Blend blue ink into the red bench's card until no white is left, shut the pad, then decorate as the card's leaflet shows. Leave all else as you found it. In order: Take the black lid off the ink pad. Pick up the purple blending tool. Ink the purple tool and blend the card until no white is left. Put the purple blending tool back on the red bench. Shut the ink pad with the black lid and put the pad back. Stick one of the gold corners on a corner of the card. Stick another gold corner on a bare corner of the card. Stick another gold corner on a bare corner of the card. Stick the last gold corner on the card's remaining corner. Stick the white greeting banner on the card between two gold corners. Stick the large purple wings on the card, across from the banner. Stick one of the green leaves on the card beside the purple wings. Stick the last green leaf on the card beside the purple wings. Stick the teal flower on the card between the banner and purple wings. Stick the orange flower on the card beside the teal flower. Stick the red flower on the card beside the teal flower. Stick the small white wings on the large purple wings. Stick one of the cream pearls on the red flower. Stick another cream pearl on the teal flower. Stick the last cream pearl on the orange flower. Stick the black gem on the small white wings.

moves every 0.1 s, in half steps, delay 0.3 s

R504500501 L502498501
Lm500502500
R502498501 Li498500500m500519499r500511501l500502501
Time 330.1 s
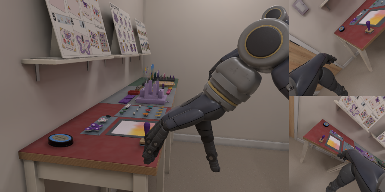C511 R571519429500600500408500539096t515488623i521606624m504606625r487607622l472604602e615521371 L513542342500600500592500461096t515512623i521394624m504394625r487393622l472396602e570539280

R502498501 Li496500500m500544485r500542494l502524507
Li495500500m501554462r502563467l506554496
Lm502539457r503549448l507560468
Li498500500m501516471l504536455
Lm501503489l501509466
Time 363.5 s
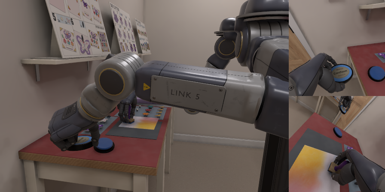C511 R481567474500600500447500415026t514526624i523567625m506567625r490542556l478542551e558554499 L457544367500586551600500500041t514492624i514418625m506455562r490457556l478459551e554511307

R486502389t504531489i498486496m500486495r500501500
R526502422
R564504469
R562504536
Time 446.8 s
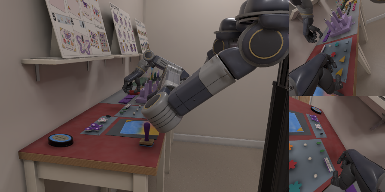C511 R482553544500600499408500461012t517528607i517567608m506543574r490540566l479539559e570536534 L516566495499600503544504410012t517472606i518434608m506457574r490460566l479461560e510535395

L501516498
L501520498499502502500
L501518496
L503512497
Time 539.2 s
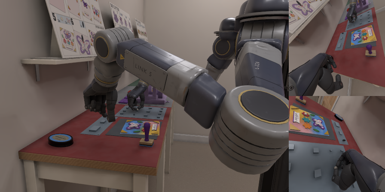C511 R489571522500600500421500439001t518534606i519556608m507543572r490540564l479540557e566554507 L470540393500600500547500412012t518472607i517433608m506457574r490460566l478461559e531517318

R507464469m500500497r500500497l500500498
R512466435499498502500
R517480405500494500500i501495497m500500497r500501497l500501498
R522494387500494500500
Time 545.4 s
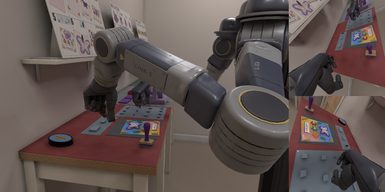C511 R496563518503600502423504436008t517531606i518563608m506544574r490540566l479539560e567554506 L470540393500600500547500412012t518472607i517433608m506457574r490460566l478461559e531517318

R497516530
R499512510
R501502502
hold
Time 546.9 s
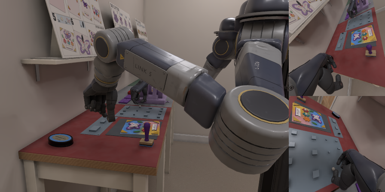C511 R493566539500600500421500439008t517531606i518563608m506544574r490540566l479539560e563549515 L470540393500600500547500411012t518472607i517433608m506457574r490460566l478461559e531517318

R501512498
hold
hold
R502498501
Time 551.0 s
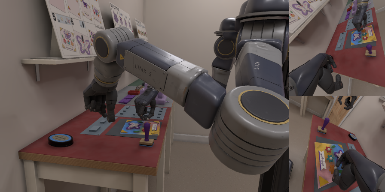C511 R501567472499600500427499432001t517534607i519555609m507544567r490542560l479541554e579561489 L470540393500600500547500411012t518472607i517433608m506457574r490460566l478461559e531517318

R502520501
R502512501
hold
hold
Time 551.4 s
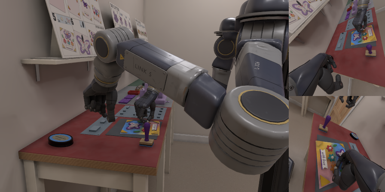C511 R501570472500600500428500431001t517534607i519555609m507544567r490542560l479541554e580562488 L470540393500600500547500411012t518472607i517433608m506457574r490460566l478461559e531517318

Ri500497499
R502498501t500501500i500499500
R502492501t500499500i500501500
R501488502t500498500i500502500
R505484504502500499500t500496500i499505500
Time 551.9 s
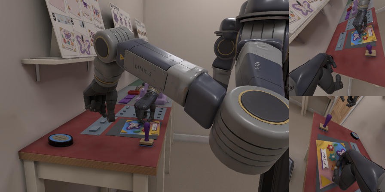C511 R501571472500600500428500431001t517534607i518555609m507544567r490542560l479541554e581562487 L470540393500600500547500411012t518472607i517433608m506457574r490460566l478461559e531517318

R508484507506500494500i499507499m500500502r500499503l500499502
R514490510512500489500t500499500m500501503r500499504l500498503
R517498513515500486500m500500505r500499504
R514504510510500488500m500499505r500499503l500499502
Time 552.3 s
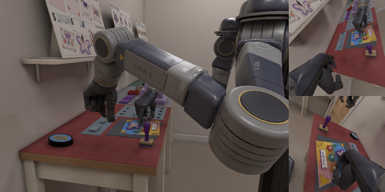C511 R501569472501600501428502431006t517531607i518559609m507544567r490542560l479541554e580562488 L470540393500600500547500411012t518472607i517433608m506457574r490460566l478461559e531517318

R506508506504500495500m499500502l500500502
R503508503m499500502r500500502
R504506501m500500501
Rl500500501
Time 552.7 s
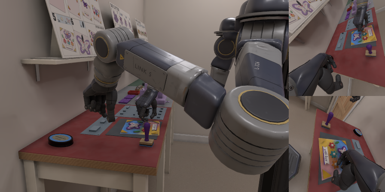C511 R504569475510599509428514432008t517530607i518563608m507543573r490540565l479539558e576561490 L470540393500600500547500411012t518472607i517433608m506457574r490460566l478461559e531517318

hold
hold
R501488502t501502499i500499500r500500499
R494472505500496500500t501505498i501497499m500500498r500500497l501501498
R462466514501488504500i501496498m500500497
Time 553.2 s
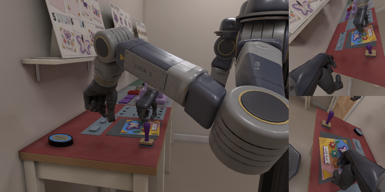C511 R504570475510599509428514432008t517530607i518563607m506543574r490540566l478539559e576561490 L470540393500600500547500411012t518472607i517433608m506457574r490460566l478461559e531517318

R427472526500478508500t500499500i500500501m500500501r500500501l500500501
R400484539499470510500
R388494543496464511500
R384498544496462513500
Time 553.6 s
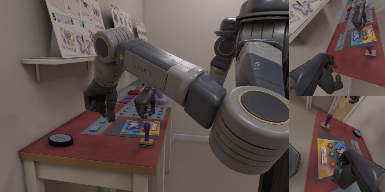C511 R501565476508599510431513429003t518534605i519561606m506543572r491540564l479540558e570559493 L470540393500600500547500411012t518472607i517433608m506457574r490460566l478461559e531517318

R384498544495464515500
R393500543493468515500
R407504537494470513500
R438512525497480510500
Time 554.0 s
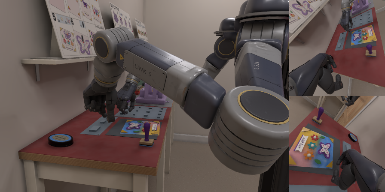C511 R476563485499600509451507413006t518532606i518562608m506543574r490540566l478539560e552549503 L470540393500600500547500411012t518472607i517433608m506457574r490460566l478461559e531517318

R469516513498490506500
R490512505
hold
hold
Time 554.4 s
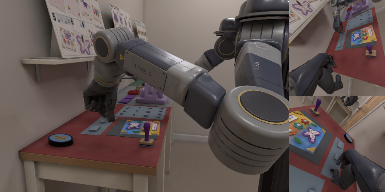C511 R456564492490599504469501405006t518531606i518562608m506543574r490540566l478539560e538536508 L470540393500600500547500412012t518472607i517433608m506457574r490460566l478461559e531517318

hold
R502510501
R502518499
R504522499
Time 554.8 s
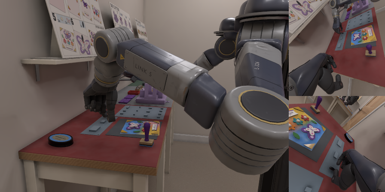C511 R455566493488599503471500404006t518531606i518562608m506543574r490540566l478539560e537535508 L470540393500600500547500412012t518472607i517433608m506457574r490460566l478461559e531517318

R504520501
R504512501
R502502501
hold
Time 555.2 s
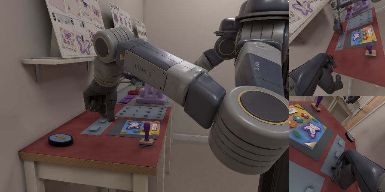C511 R455569493488599504471500404006t518531606i518562608m506543574r490540566l478539560e538536507 L470540393500600500547500411012t518472607i517433608m506457574r490460566l478461559e531517318

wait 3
Rt500505501i500495500
hold
Rt500504500i501494500
Rt500497500i501494500
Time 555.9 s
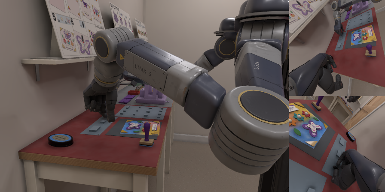C511 R455571493488599504471500404006t518532606i518562608m506543574r490540566l478539560e538536507 L470540393500600500547500411012t518472607i517433608m506457574r490460566l478461559e531517318

Rt500497499i501494499
Rt500499499i500499499
Rt500503498i500498497m500500498r500500498l501500498
Rt500504498i500498497m500500497r500500497l501500497
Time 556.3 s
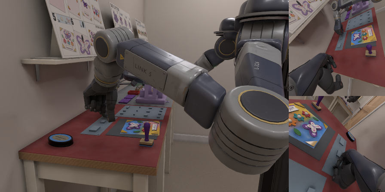C511 R455571493488599503471500404000t517534607i519555609m507543574r490540566l478539560e538536507 L470540393500600500547500411012t518472607i517433608m506457574r490460566l478461559e531517318

Rt501504498i501496498m500500497
Ri501495498m500500497r500500497l501500497
R502492499t500504499m500500497r499500497
R502480499m500500497l500500498
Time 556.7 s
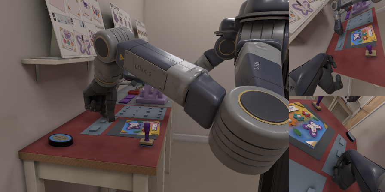C511 R455571493488599504471500404000t518535606i519555607m507543572r491540564l479539558e538536507 L470540393500600500547500412012t518472607i517433608m506457574r490460566l478461559e531517318

R513470491t500504498m500500497r500500497l500500498
R531464474500496500500e514512502
R554470452500494500500m500500497r500501497l500501498e528528496
R573486432500492500500
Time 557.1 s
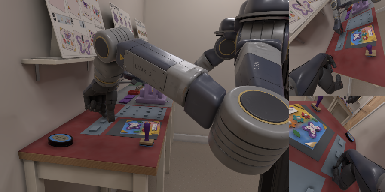C511 R455568492488599504471500404000t518534607i519554608m507544568r490540561l479539555e538536507 L470540393500600500547500411012t518472607i517433608m506457574r490460566l478461559e531517318

R584498423500492500500m500500497l500501498
R587502420500492500500
R580502424499492498500m500501498r500501499l500501499
R570502436499492498500
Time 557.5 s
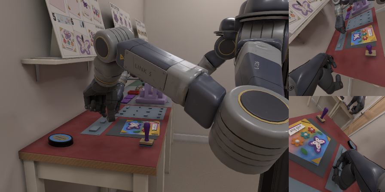C511 R467563481488599503475500403000t518534606i519554608m507544565r490541558l479540552e544542506 L470540393500600500547500411012t518472607i517433608m506457574r490460566l478461559e531517318

R553506451
R534512471500496500500r499501499l500501500
R516512488
hold
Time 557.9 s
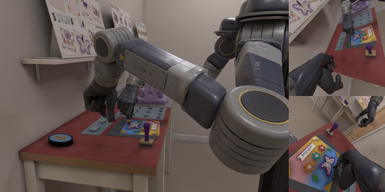C511 R483564465488599503481500402000t518534606i519554608m507545563r490542557l478541551e554551499 L470540393500600500547500411012t518472607i517433608m506457574r490460566l478461559e531517318

R502500501
hold
hold
R502508501498496499500
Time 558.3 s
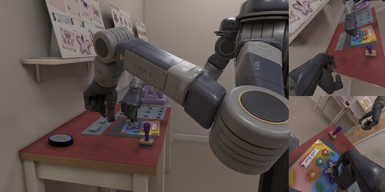C511 R486566463487599503482500402000t518534606i519554608m507545563r489543556l478542551e558554497 L470540393500600500547500411012t518472607i517433608m506457574r490460566l478461559e531517318

R502516501498492499500
R502520501498492499500
R502518501
R504510501
hold
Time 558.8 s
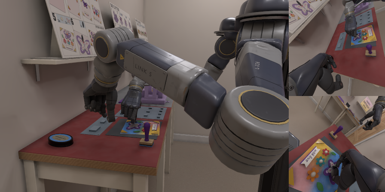C511 R486568462488599502485500401000t518534606i519554608m507545563r489543556l478542551e558554497 L470540393500600500547500411012t518472607i517433608m506457574r490460566l478461559e531517318

hold
R502500501
Rt500504498i501497498
Rt500501499i500499499
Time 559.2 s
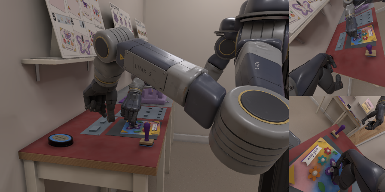C511 R486570462488599501487499401000t518534606i519554608m507545563r489543556l478542551e559554497 L470540393500600500547500411012t518472607i517433608m506457574r490460566l478461559e531517318

R502496501t500499500i500501500
R502492501t500497500i500502500
R502488501502500501500t500496500i500504500
R503486505504500499500i499507500m500499505r500498503l500500502
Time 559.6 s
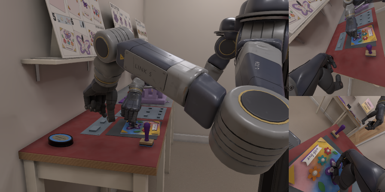C511 R486570462488599501487499401000t518534606i519554608m507545563r489543556l478542551e559554497 L470540393500600500547500411012t518472607i517433608m506457574r490460566l478461559e531517318

R503486509509500499500t500500501m500499506r500498506l501498505
R505492516515502498500t500501500m500500506r501498506l501497504
R506498521520502498500m500500506r500500502l501498504
R505504516515502498500m500500505r500500502l500500503
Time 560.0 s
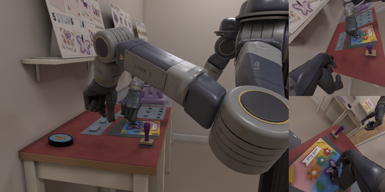C511 R487568463488599502487501401006t518531606i519559608m507544564r489542557l478542552e558554497 L470540393500600500547500411012t518472607i517433608m506457574r490460566l478461559e531517318

R504506507r500500502
R503508503m499500502l500500502
R502506501r500500502
Rm500500501r500500502
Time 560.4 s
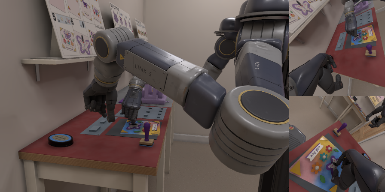C511 R487568466490598514485513402006t518532606i518562608m507543572r490540562l478539557e556553499 L470540393500600500547500411012t518472607i517433608m506457574r490460566l478461559e531517318

R501504502
hold
Ri499501501
R501500502t500495500i499506501
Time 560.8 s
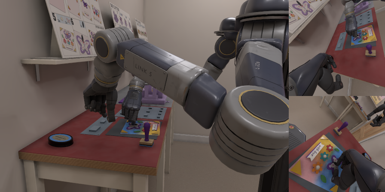C511 R487568467490598515485513402006t518532606i518562607m506543574r490540565l478539559e557553498 L470540393500600500547500411012t518472607i517433608m506457574r490460566l478461559e531517318

R501488502t499488501i497516501
R503470505501502498500t498484502i496523502
R510446522499508498500i498514501
R518430545493518496500i500503501
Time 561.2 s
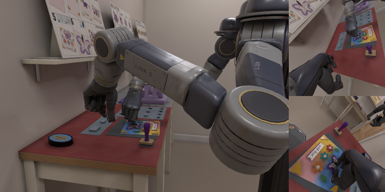C511 R487568467490598515485513402011t518529606i518565607m506543574r490540566l478539559e557553498 L470540393500600500547500411012t518472607i517433608m506457574r490460566l478461559e531517318

R525430577487530494500i500497500e502486542
R532438600485538493500e521484569
R534450602485538493500e533482577
R531458589485534493500e535482569
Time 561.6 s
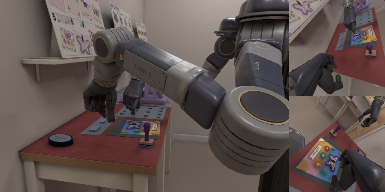C511 R490556473494599512476510403033t516515608i515581609m506543574r490540566l478539559e554551501 L470540393500600500547500411012t518472607i517433608m506457574r490460566l478461559e531517318

R522468563489526496500e530482553
R516480538492516498500e522486536
R507490517e511492520
R503498505500502500500
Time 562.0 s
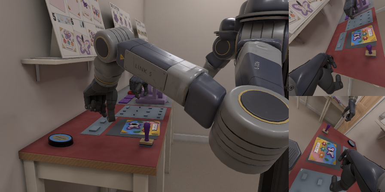C511 R496546494500600502451501413032t516515608i515580609m506543574r490540566l478539559e560547516 L470540393500600500547500411012t518472607i517433608m506457574r490460566l478461559e531517318

hold
hold
hold
hold
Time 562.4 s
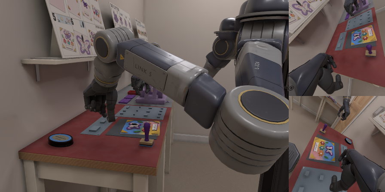C511 R497544497500600499447500415032t516515608i515580609m506543574r490540566l478539559e563545521 L470540393500600500547500411012t518472607i517433608m506457574r490460566l478461559e531517318

hold
R502498499
hold
hold
